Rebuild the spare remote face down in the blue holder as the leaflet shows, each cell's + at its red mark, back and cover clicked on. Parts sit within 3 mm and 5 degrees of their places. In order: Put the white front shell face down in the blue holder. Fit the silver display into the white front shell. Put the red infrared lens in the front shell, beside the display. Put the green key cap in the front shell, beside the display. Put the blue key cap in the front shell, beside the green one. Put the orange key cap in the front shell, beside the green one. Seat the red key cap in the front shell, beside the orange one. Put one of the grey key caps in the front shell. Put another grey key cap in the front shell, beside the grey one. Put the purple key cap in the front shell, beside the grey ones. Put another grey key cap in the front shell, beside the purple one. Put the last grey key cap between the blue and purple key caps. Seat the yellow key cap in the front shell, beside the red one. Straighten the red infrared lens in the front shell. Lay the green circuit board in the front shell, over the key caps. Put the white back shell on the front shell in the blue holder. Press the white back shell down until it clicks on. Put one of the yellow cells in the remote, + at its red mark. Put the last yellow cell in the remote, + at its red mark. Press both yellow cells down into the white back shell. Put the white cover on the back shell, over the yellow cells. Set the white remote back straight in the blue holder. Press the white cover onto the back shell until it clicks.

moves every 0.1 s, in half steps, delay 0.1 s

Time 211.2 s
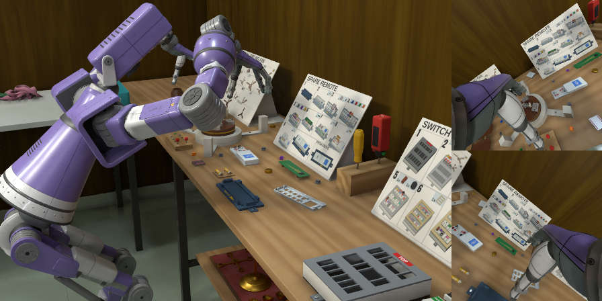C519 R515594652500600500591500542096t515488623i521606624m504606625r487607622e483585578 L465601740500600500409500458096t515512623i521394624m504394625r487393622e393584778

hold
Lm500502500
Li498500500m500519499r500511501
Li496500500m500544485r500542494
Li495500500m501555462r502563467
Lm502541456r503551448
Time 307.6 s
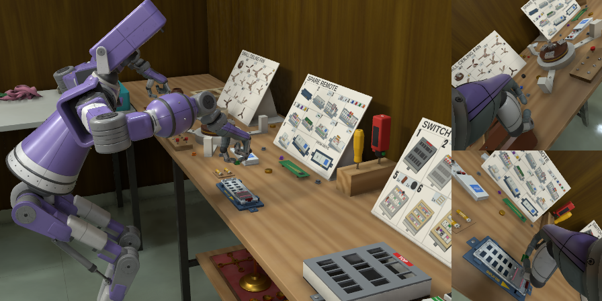C519 R505645631507598482592500538002t518534606i519557608m506545563r490542556e420602583 L429640821499600500400499498005t517468607i518439608m507456574r490460566e335613813

hold
hold
hold
hold
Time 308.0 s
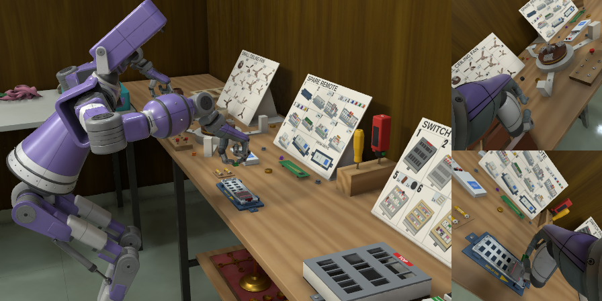C519 R505645630507598482593501538002t518534606i519557608m506545563r490542556e420602583 L429640820500600499400500499005t517468607i518439608m507456574r490460566e335613813

R500518500
R500540500
R499564499
R499578496
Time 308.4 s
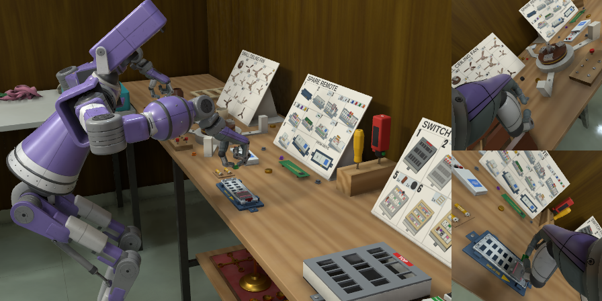C519 R505650630507598482593501538002t518534606i519557608m506545563r490542556e420603583 L429640820500600499400500499005t517468607i518439608m507456574r490460566e336613813

R499572496
R499552499500502500500t502507497r500501500
R500526500
R500510500
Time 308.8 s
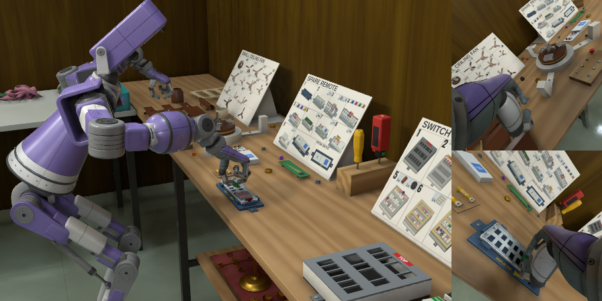C519 R505663629506598482593501537002t518534606i519557608m506545563r490543556e421605583 L429640820500600499400500499005t517468607i518439608m507456574r490460566e336613813

hold
hold
R503504500501496499500
R504508499501494499500
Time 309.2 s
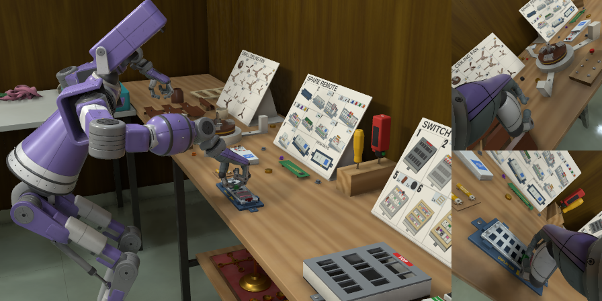C519 R505664629507598482593500538002t519534606i519557608m506545563r490543556e420605583 L429640820500600499400500499005t517468607i518439608m507456574r490460566e336613813

R503514500
R500514500500498500500
R499512501
R499506499
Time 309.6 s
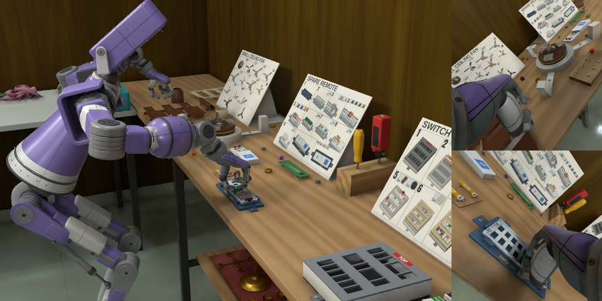C519 R505666629508598483592500540002t519534606i519557608m506545563r490543556e421606583 L429640820500600499400500499005t517468607i518439608m507456574r490460566e336613813

R496502498
R496502498
R497502500
hold
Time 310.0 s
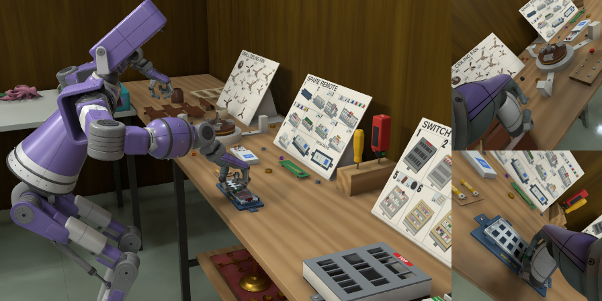C519 R505667629508598483592500540002t519534606i519557608m506545563r490543556e420606583 L429640820500600499400500499005t517468607i518439608m507456574r490460566e336613813

R500502503
R501500504503500500500
R501500504507500502500
R500502503508500503500
R500502503508500503500
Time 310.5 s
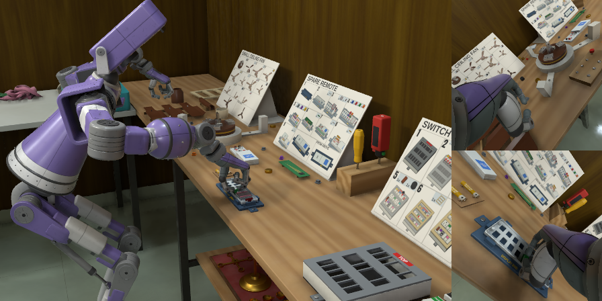C519 R505667630507599485592500540002t519534606i519557608m506545563r490543556e420606583 L429640820500600499400500499005t517468607i518439608m507456574r490460566e336613813

R500502500508500503500
R500502500507500502500
hold
hold
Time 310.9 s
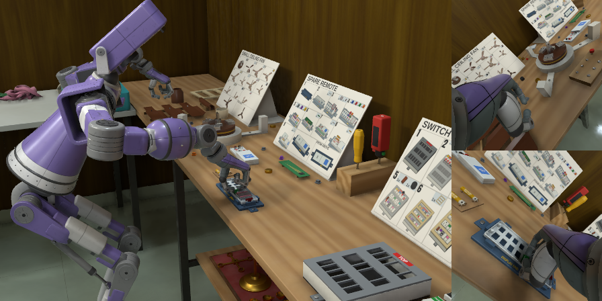C519 R505667630505599491592499540002t519534606i519556608m506545563r490543556e420606583 L429640820500600499400500499005t517468607i518439608m507456574r490460566e336613813

hold
hold
Rt500507497
Rt500503498i500496498
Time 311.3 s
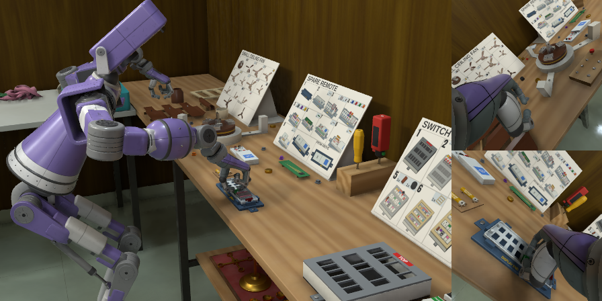C519 R505667630505599491592499540002t519534606i519556608m506545563r490543556e420606583 L429640820500600499400500499005t517468607i518439608m507456574r490460566e336613813

Rt500499500i500500501
Ri500501500
R500500500t500498500i500502500
Rt500497500i500503499
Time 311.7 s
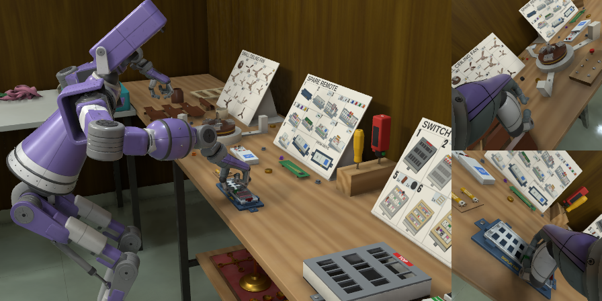C519 R505667630505599491592499540003t518533606i519558608m506545563r490543556e420606583 L429640820500600499400500499005t517468607i518439608m507456574r490460566e336613813

Rt500496500i500503499
Ri500502500
Rt501497500
Rt500499500
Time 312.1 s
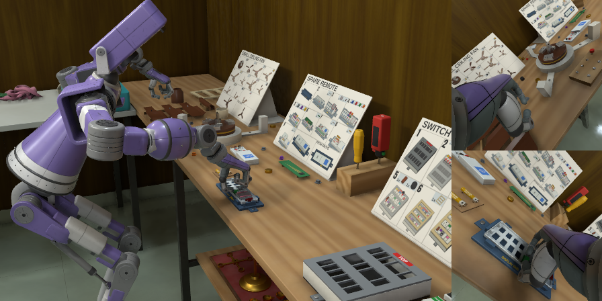C519 R505667630505599491592499540009t519529606i519561608m506545563r490543556e419606583 L429640820500600499400500499005t517468607i518439608m507456574r490460566e336613813

hold
Rt500502501i500502500m500499503r500499503
Rm500499505r500498504
Rt499502500
Rm500500502
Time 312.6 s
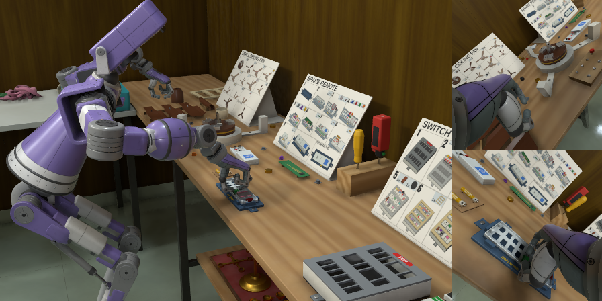C519 R505667630505599491592499540008t519530606i519562608m506544567r490541559e419606583 L429640820500600499400500499005t517468607i518439608m507456574r490460566e336613813

hold
R500500500 L504500502t500503500i499497500
R500494500 L517504507500502500500t500504500
R500486500i499500500 L534508515500504500500i500497500
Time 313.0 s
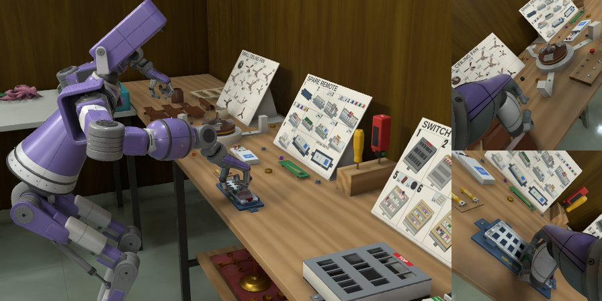C519 R505666630505599490592499540007t518531606i519563608m506544568r490541559e419606583 L431640821500600499400500499008t517470607i518436608m507456574r490460566e337613814

R500468500m500500503r500499503 L564514527500506500500
R499448499m500500505r500499505 L586518536500508500500e578488552
R490428495m500500505r500499505 L602522543501510499500e592486552
R475418487501500501500 L609526545501510499500e602488549
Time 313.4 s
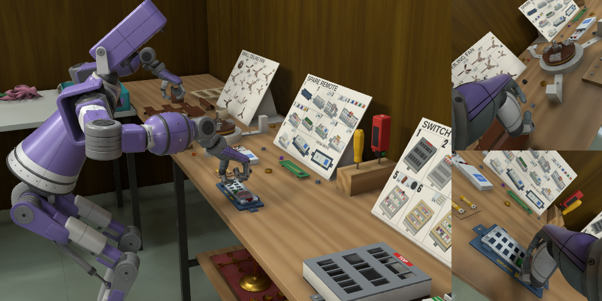C519 R504657629505599491592499540007t518531606i518563608m506544572r490540564e417605582 L447643828499600499400500505010t517471607i518435608m506456574r490460566e351610823

R447426470503500503500m500500502r500500502 L609538545501510499500
R419446454504500504500 L601550542501508499500
R397468441505500503500e387540487 L584562535501506499500
R384478435507500505500e373550495 L569568530
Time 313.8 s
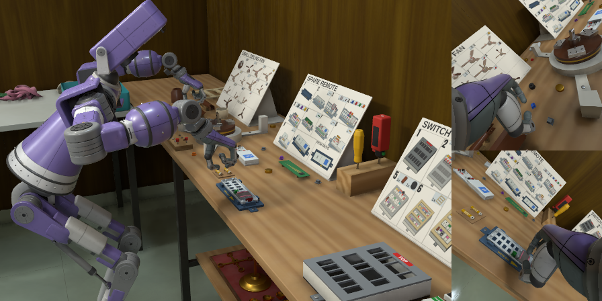C519 R489645621504600493592499540007t518531606i518563608m506543574r490540566e401609579 L467653836499600499401499511011t517471607i518435608m506456574r490460566e371608830

R377484433507498505500e368550507 L548558521
R381484434507498505500e376540519 L528538513503500497500
R384486435505500506500e386544528 L514518507
R395486441505500506500
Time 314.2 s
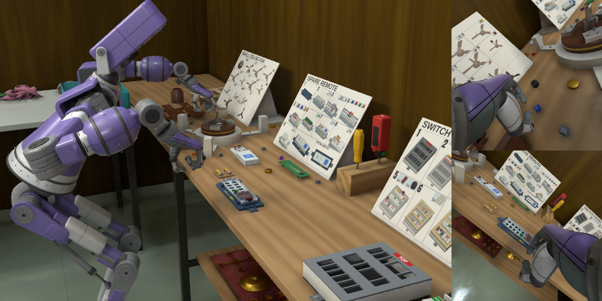C519 R464641608502600498592499540007t518531606i518563608m506543574r490540566e375619583 L475662839500600500401500512011t517471607i518435608m506456574r490460566e379607831

R419490454505500506500
R445494468504500504500 L500502500
R475498484
R493500495
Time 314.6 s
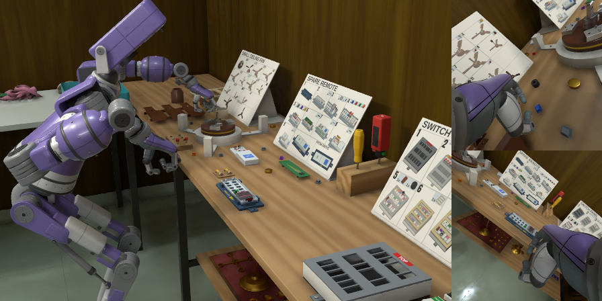C519 R452639601500600500592499540007t518531606i518563608m506543574r490540566e365623587 L475662839500600500401500512011t517471607i518435608m506456574r490460566e379607831

hold
R500500500
L499502499
L500508494500498500500
L504516489500494500500
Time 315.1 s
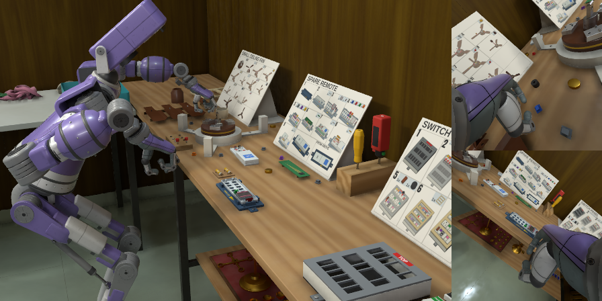C519 R452639601500600500592500540007t518531606i518563608m506543574r490540566e365623587 L475662838500600500401500511011t517471607i518435608m506456574r490460566e379607831

L507526486500492500500
L507532486499492501500
L503530492
L502524496500498500500
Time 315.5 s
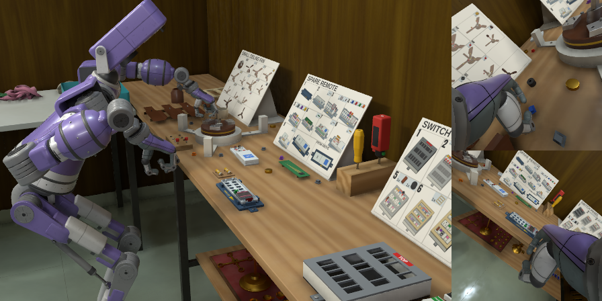C519 R452639601500600500592500540007t518531606i518563608m506543574r490540566e365623587 L476668836500600499400500506011t517471607i518435608m506456574r490460566e380607831

L500518500
L500512500
hold
hold
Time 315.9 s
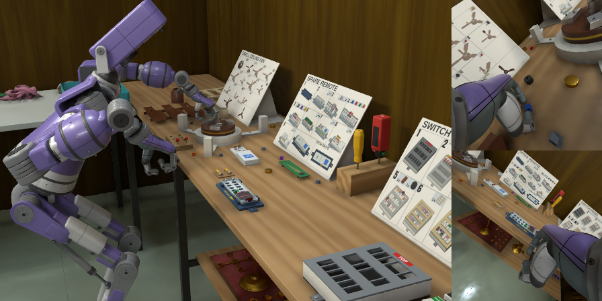C519 R452639601500600500592500540007t518531606i518563608m506543574r490540566e365623587 L476671836500600500400500506011t517471607i518435608m506456574r490460566e380607831

Lt500499500i500501500
Lt500495500i500505500
hold
Li500505500
Lt500498500i501505500
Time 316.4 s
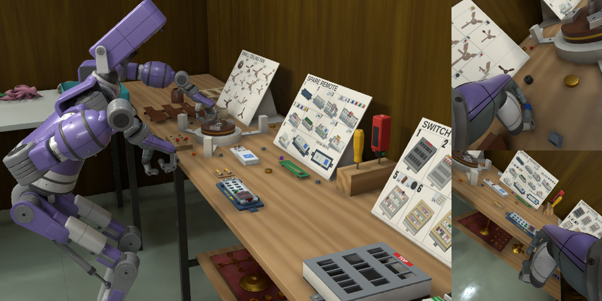C519 R452639601500600500592500540007t518531606i518563608m506543574r490540566e365623587 L476671836500600500400500506004t517467607i518440608m506456574r490460566e380607831

Li501505500
Lt500498500i501506500
Lt500500498i500502498
Lt501496497i501504497m500500497r500500497
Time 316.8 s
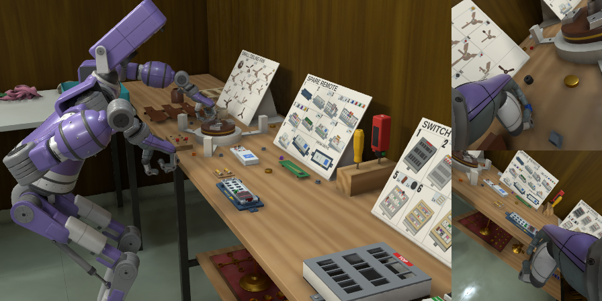C519 R452639601500600500592500540007t518531606i518563608m506543574r490540566e365623587 L476671836500600500400500506002t517467607i519444609m506456574r490460566e380607831

Lt501493495i501506495
Lm500500497r500500497
Lt501492497i501508496m500500497r500500497
Lm500500497r500500497
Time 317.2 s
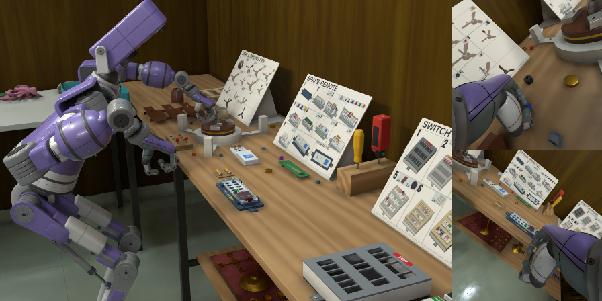C519 R452639601500600500592500540007t518531606i518563608m506543574r490540566e365623587 L476671836500600500400500506001t518466606i518443608m507456571r490460562e380607831

Lm500500497r500500497
Lm500500497r500500497
hold
Lm500500497r500499498
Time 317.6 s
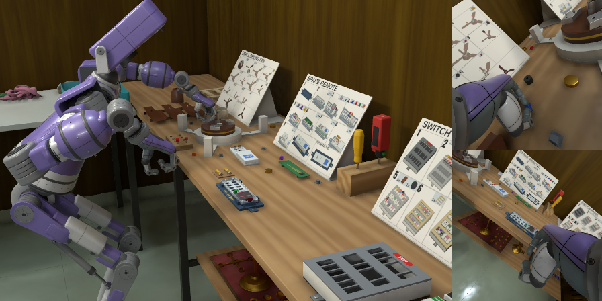C519 R452639601500600500592500540007t518531606i518563608m506543574r490540566e365623587 L476671836500600500400500506001t518466606i518443608m507456567r490460559e380607831

L500498500
L500490500m500500497r500499498
L500480500
L502466496
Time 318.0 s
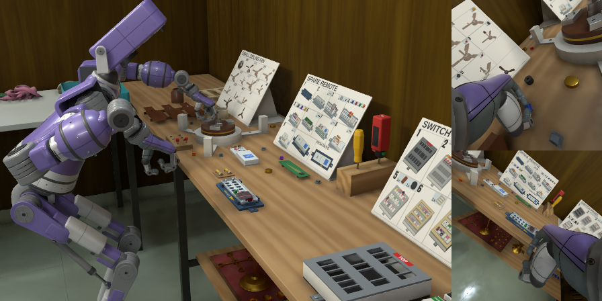C519 R452639601500600500592500540007t518531606i518563608m506543574r490540566e365623587 L476669836500600500400500506001t518466606i518443608m507456564r490458556e380607831

L502450490m500499499r499498499
L502432485
L503418479501500501500
L505406469503500500500
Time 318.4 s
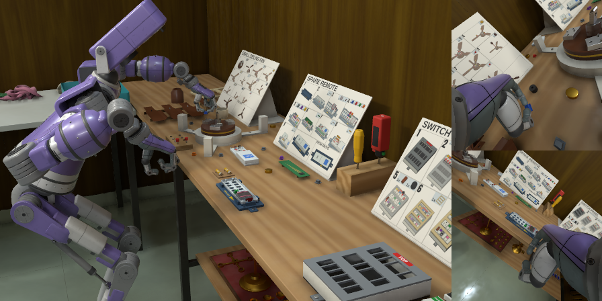C519 R452639601500600500592500540007t518531606i518563608m506543574r490540566e365623587 L476656833500600500400500506002t518466606i518443608m507455563r489457555e379606831

L505408458503502500500
L508420445
L508436434503502500500
L512458420503502500500
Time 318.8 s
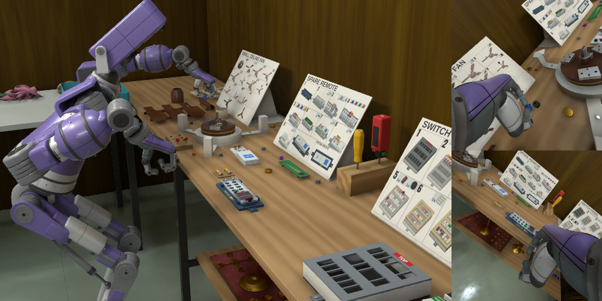C519 R452639601500600500592500540007t518531606i518563608m506543574r490540566e365623587 L478639822500600502400500507002t518466606i518443608m507455563r489457555e381605831

L513476406503502500500
L516492398503502500500
L517498392503502500500
L515500390503504500500
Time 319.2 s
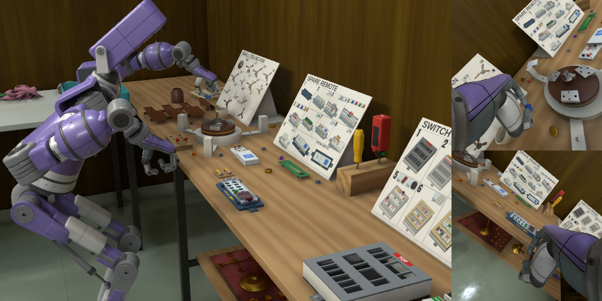C519 R452639601500600500592500540007t518531606i518563608m506543574r490540566e365623587 L481636802500600505400500508002t518466606i518443608m507455563r489457555e390604831

Re501500499 L514500392503504500500e566484493
L514500389504504499500
L515498388504502499500
L515502388503502500500
